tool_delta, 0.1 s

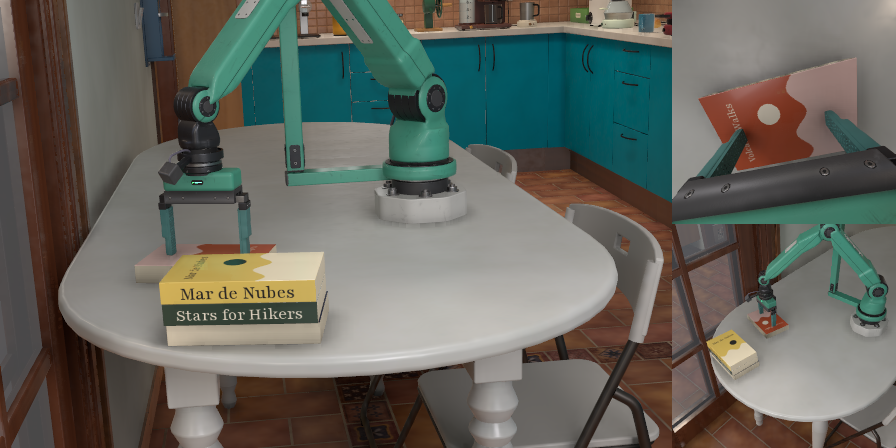R -215 380 1448, 0 100 0, -98 0 19, 109. Camera 420, -1 24 97, 100 4 0

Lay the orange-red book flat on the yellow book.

R539524511500500540501
